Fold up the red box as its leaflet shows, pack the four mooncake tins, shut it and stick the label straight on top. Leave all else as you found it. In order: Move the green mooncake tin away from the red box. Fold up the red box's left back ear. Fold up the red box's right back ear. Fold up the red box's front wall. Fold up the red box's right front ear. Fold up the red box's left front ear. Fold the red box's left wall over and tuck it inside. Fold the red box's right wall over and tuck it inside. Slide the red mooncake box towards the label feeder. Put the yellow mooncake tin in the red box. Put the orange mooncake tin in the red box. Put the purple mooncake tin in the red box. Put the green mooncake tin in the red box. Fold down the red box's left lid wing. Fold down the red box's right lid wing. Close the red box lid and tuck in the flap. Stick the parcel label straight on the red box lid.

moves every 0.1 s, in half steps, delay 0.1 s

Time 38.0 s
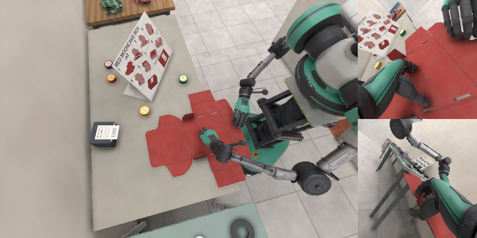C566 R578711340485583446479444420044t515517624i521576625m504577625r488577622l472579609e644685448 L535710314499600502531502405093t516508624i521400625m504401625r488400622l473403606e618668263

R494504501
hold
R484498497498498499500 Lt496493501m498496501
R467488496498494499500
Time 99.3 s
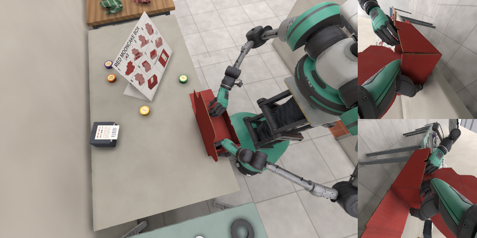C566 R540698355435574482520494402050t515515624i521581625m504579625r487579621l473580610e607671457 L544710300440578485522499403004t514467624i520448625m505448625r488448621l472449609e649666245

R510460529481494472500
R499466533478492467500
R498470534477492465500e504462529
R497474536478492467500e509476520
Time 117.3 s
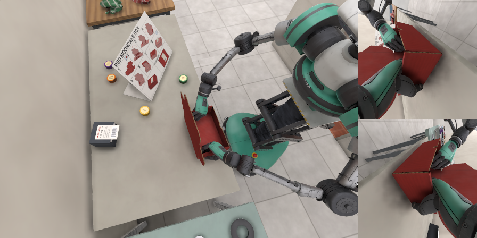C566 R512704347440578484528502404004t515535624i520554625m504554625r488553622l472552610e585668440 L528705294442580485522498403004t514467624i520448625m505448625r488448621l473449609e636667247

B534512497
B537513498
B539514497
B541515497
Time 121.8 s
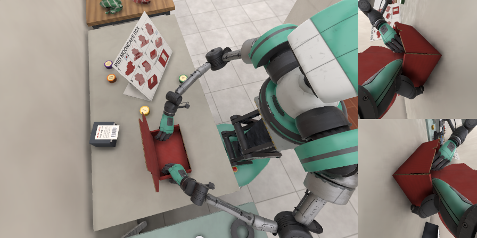C566 R469707323440579486525502403034t515525624i522578627m504569625r487569622l472571610e545669415 L484709270442580487520498402032t515475624i522425627m504431626r487431621l472429609e591668220

R537388512i499495499 L536390506500500500500i499503499l500498500
R538384510t500490500i498496498m500510500r500510500l500510499 L542396503501498496500t500504500i498507499m500497500r500496500l500496500
R528382510501500498500t500485500i498501498m500516500r500514500l500515499 L543410494506492489500t500509500i498502499m500491500r500490500l500492500
R516380505t500481500i499511499m500519500r500516500l501516499 L541434484512480482500t500514500i499493499m500486499r500486500l500486500
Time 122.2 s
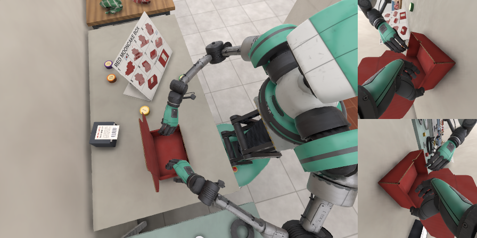C566 R476685325440579486525502403046t515518624i522582626m504576625r487576622l472579609e544663421 L492688271443581486521498402040t515479624i522422626m504427626r487427621l472425609e593662215

R504376501t500484500i500511500m500515500r500516500l501511498 L539458475517468473500t500517500i499486499m500483499r501483500l500484499
R510376503500504497500t500490500 L539476468521460465500t500515500i500487500m500485500r501485500l500486498
R528382510498508496500i500503500l499505498 L540482463522458464500i500491500
R555406521495520491500l500502500 L543486463523456462500r500496500
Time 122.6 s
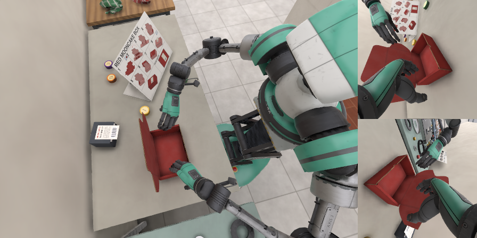C566 R479659326441580487523502403079t515500624i521593625m504594626r487594622l473593608e538655421 L501680265464592486543503410075t514498625i521408626m504408625r488407622l472406608e597656210

R583440534493538484500 L543486463523456465500
R580472547491550477500l500501500 L543486463522458464500
R550490556490554474500 L544486461522458464500
R492500558491548477500l499502499 L534490468518466471500
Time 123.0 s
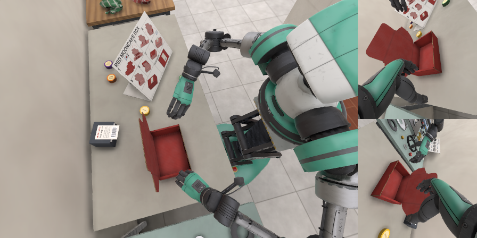C566 R494648334449586497497495400080t515499624i521594625m504594625r487595622l473595607e540650427 L510677258491599494569502427080t514500624i521406626m504405626r488405621l473406608e602650207

R430506554492538481500 L517498483510482485500
R388506548494530485500
R372506543496524489500
R370506539498522490500l500499500
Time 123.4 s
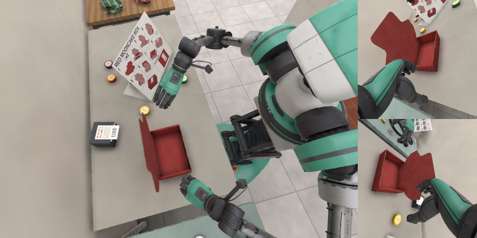C566 R480648345460592504471492405080t515499624i521594625m504594625r487595622l472596607e541649429 L514676255501600500577499436080t514500624i521406626m504405626r488405621l473406608e605647205

R373506539496522492500
R376514538495524491500l501499501
R379532538496526489500l501499501
R398560530496532486500
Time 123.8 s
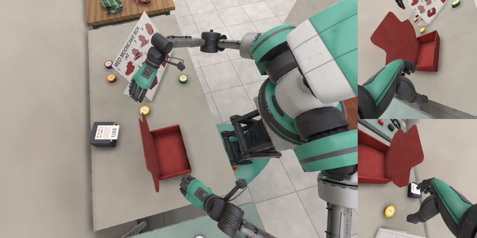C566 R455650353469595507455491411080t515499624i521594625m504594625r487595622l472595607e534647422 L514676255501600500577499436080t514500624i521406626m504405626r488405621l473406608e605647205

R427590520493542484500l500501500
R459616513492550481500
R482628506491550480500
R496634502492546481500
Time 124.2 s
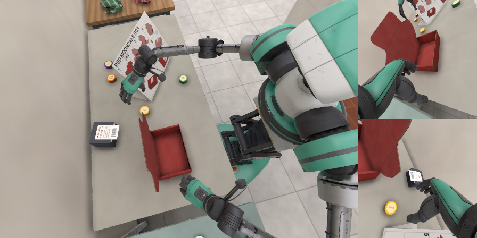C566 R442668358485598509430495429080t515499624i521594625m504594625r487595622l473594607e531650415 L514676255501600500577499436080t514500624i521406626m504405626r488405621l473406608e605647205

R500638500492544481500e514538486
R500610500494536485500
R500558500
R500516500
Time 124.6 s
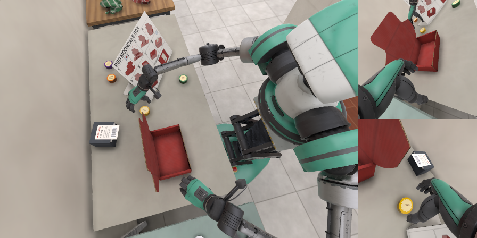C566 R442691357499600505413502451080t515499624i521594625m504594625r487595622l473594607e534657412 L514676255501600500577499436080t514500624i521406626m504405626r488405621l473406608e605647205

hold
R502502501500500500500
R502508501t500503500i500498500m500498500r500498500l500499500
R502536504499502502500t500506501i500497501m500499500r500497500
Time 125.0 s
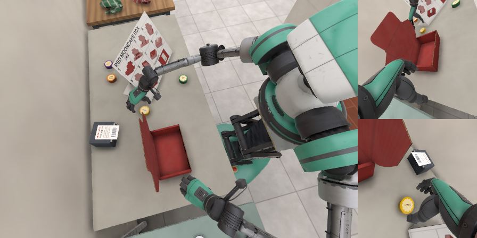C566 R442692358499600505413502451080t515499624i521594625m504594625r487595622l473594607e534658411 L514676255501600500577499436080t514500624i521406626m504405626r488405621l473406608e605647205

R504568508t500502500i500498500m500498500r500499500
R505582507r500499500
R503572503499500502500
R503544500
